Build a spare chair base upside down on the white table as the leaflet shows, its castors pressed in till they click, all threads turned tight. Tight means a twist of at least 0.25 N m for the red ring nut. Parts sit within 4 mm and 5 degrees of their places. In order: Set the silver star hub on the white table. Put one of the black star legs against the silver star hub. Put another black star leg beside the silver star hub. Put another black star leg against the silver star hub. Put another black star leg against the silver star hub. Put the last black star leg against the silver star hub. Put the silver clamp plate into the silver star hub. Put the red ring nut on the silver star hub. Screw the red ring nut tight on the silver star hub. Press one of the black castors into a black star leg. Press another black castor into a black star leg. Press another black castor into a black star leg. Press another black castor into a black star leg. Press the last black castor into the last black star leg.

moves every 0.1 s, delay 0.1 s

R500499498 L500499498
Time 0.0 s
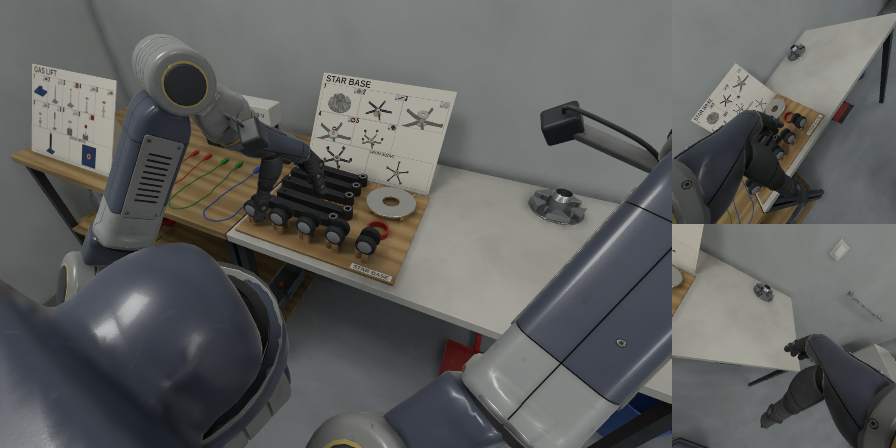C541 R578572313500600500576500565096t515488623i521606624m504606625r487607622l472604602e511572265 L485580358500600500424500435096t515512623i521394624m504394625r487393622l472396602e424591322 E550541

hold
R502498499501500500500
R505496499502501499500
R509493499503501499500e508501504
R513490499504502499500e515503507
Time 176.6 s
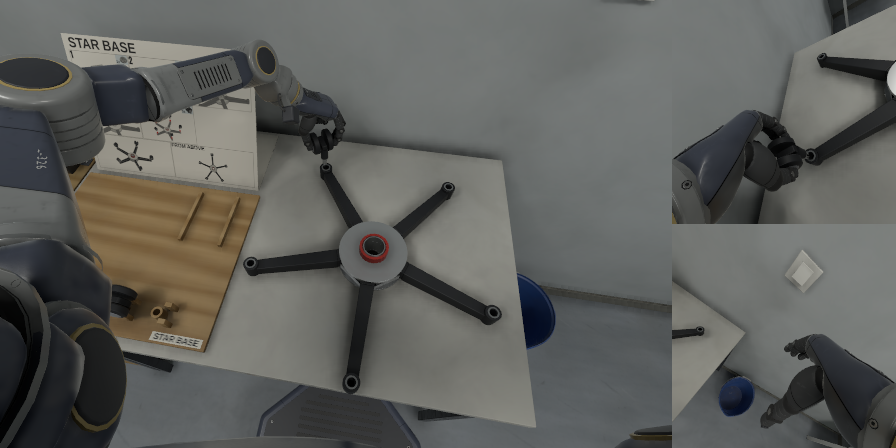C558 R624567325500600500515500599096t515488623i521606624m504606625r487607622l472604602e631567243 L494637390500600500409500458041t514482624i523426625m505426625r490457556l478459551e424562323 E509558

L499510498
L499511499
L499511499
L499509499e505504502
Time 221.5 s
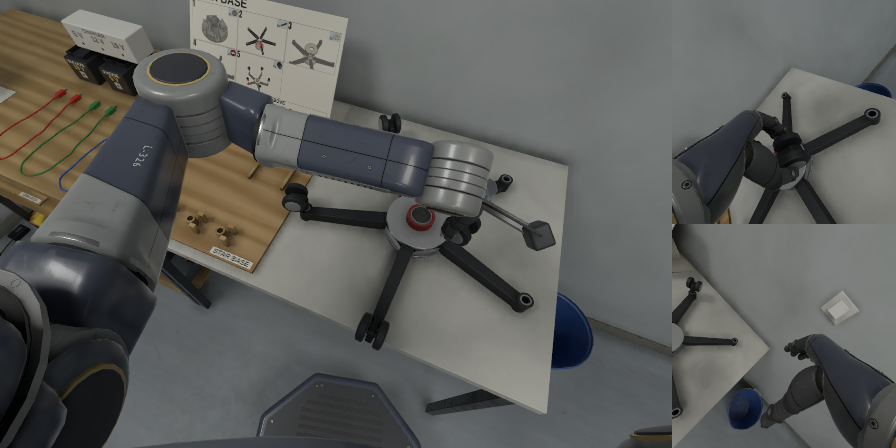C558 R624566325500600500515500599096t515488623i521606624m504606625r487607622l472604602e631567243 L557621325500600500434500425041t515482624i524426625m507425625r490457556l478459551e460564329 E509558

L550503463500503500500e556504482
L549505466500503499500e552505478
L545509471500502499500e546506476
L539513476e538508476
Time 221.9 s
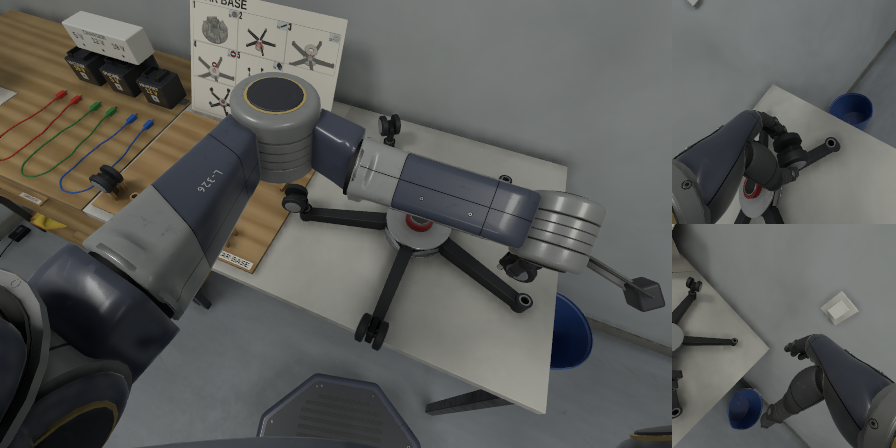C558 R624567326500600500515500599096t515488623i521606624m504606625r487607622l472604602e631567243 L580623310500600500431500427041t515482624i524426625m507425625r490457556l478459551e485565321 E509558

L531517482500501499500e530510478
L522520488e523512481
L514521494e515511486
L506520497
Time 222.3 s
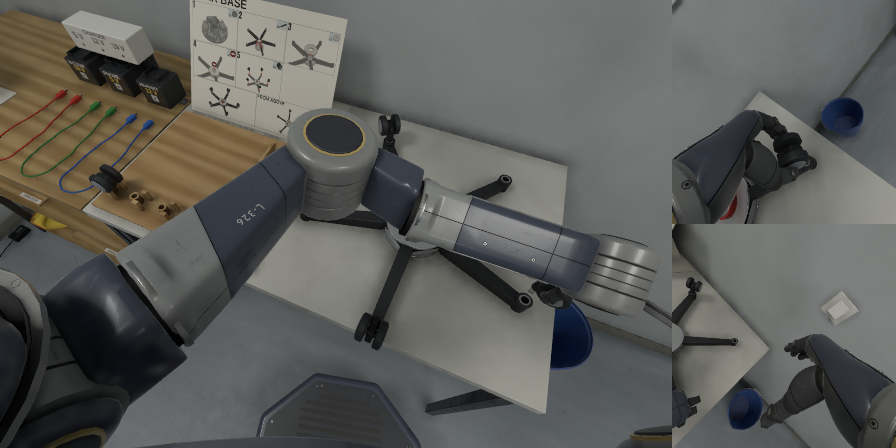C558 R624567326500600500515500599096t515488623i521606624m504606625r487607622l472604602e631567244 L594633303500600500430500428041t515482624i524426625m507425625r490457556l478459551e501570310 E509558

L501514499
hold
hold
L499499499
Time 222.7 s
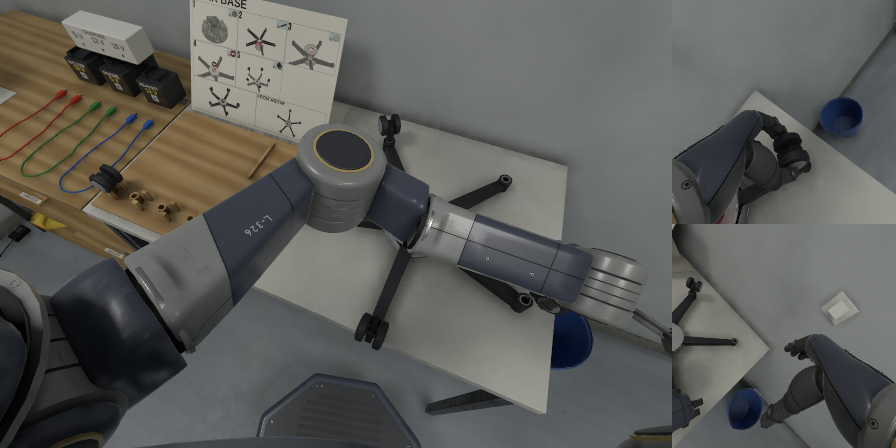C558 R624567326500600500515500599096t515488623i521606624m504606625r487607622l472604602e631567244 L594636303500600500430500428041t515482624i524426625m507425625r490457556l478459551e501572309 E509558

hold
L499501499
L498504499500499500500
L498507499
L498510499
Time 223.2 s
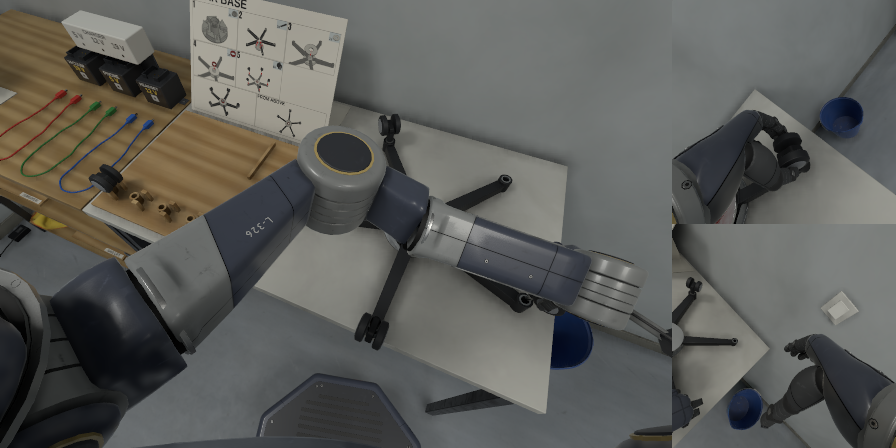C558 R624567326500600500515500599096t515488623i521606624m504606625r487607622l472604602e631567243 L594638302500600500431500428041t515482624i524426625m507425625r490457556l478459551e501573309 E509558

L498511500
L499510500
L499510499t506458484
L499509499
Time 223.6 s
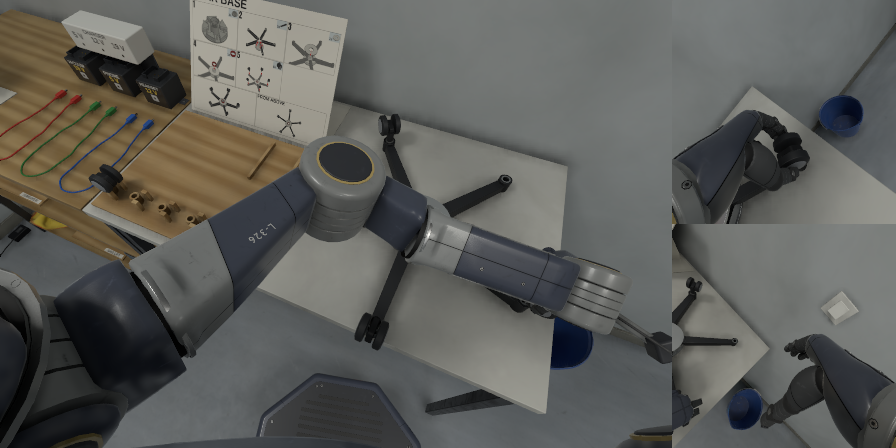C558 R624567326500600500515500599096t515488623i521606624m504606625r487607622l472604602e631567244 L594643303500600500431500428041t515482624i524426625m507425625r490457556l478459551e502576308 E509558

L499507499
L498508499
L498510499e502501498
L498512499e503502497
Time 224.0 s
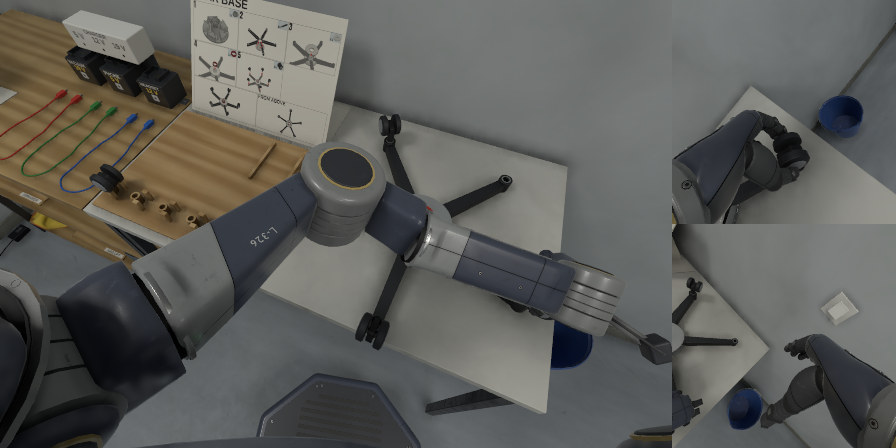C558 R624566326500600500515500599096t515488623i521606624m504606625r487607622l472604602e631567244 L595645303501600500431500428041t516482624i524426625m507426625r490457556l478459551e502577308 E509558

L498512499
Lt504457484
hold
hold
L498505499
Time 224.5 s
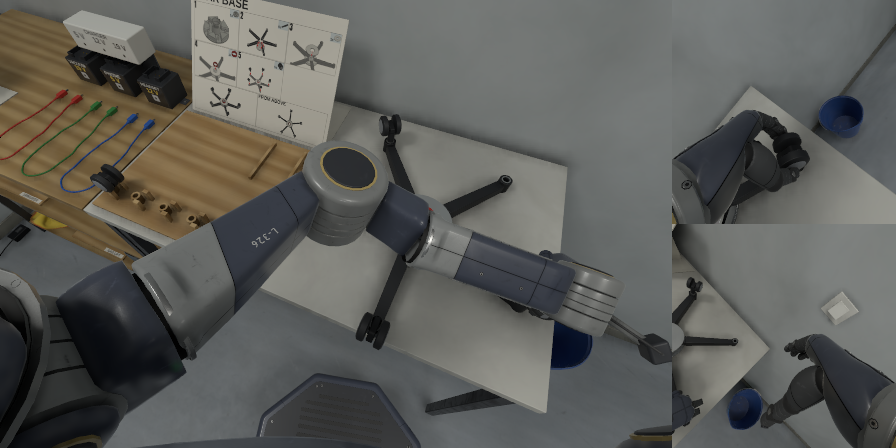C558 R624567326500600500515500599096t515488623i521606624m504606625r487607622l472604602e631567244 L595645303501600500431501428041t515483624i524427625m507427624r490457556l478459551e503577308 E509558

L498499499
L498497499
L498496498
hold
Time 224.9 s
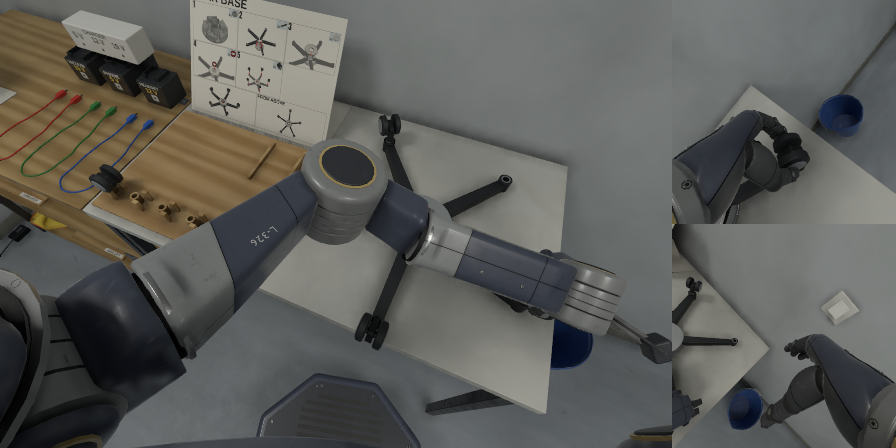C558 R624567326500600500515500599096t515488623i521606624m504606625r487607622l472604602e631567243 L594644303500600499431500427041t515482624i524426625m507426625r490457556l478459551e502576308 E509558

hold
hold
hold
L499499499
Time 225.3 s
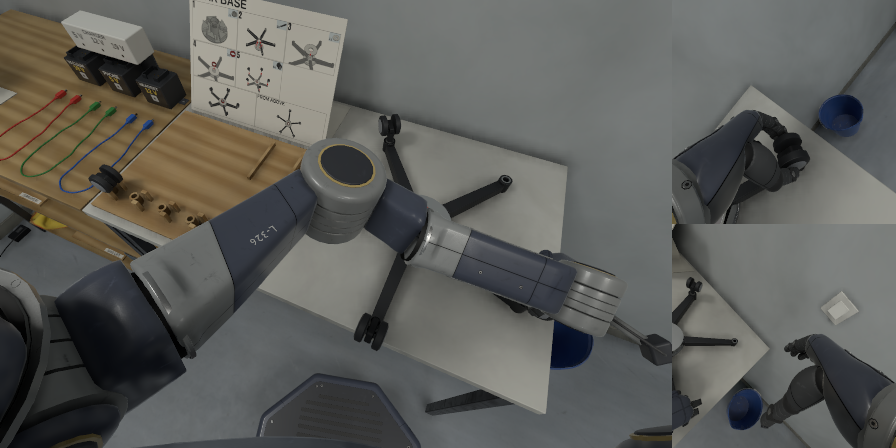C558 R624567325500600500515500599096t515488623i521606624m504606625r487607622l472604602e631567243 L594644302500600500431500428041t515482624i524426625m507426625r490457556l478459551e502576308 E509558

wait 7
Lt504459486i498522494
L499499499t501479496i499511498m499510497
Lt500501500i499500500m500500501
Lt500501500i500498500m500498500
Lt500502500i500497500m500497500
Lt500503500i500496500m500496500
